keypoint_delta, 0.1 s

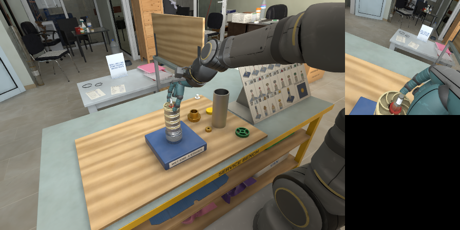R -24 297 509, -40 91 -14, -33 0 94, 31, tips 13 9 104, 12 69 105, 5 38 52. Base. Camera 1273, -4 56 83, 100 7 0

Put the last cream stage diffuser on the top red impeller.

R500497500501500496498500505t500499500i500500500m500500500 B500500500
